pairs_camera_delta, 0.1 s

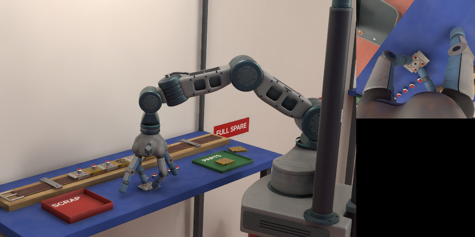R -88 195 1832, -2 96 27, -71 -21 68, 26, tips 0 -23 154, 107 0 151, 0 21 154, -109 0 150. Base. Camera 703, 2 -96 -27

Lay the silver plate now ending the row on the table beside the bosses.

position x=+1 y=-5 z=-2 rotation rx=+0.0 ry=+0.0 rz=-0.1 grip=+32 thumb thumb_x=+0 thumb_y=-16 thumb_z=+4 index index_x=+15 index_y=+0 index_z=-11 middle middle_x=+0 middle_y=+18 middle_z=+4 ring ring_x=-13 ring_y=+0 ring_z=-10 | base forward=+0 left=+0 turn_left=+0.0
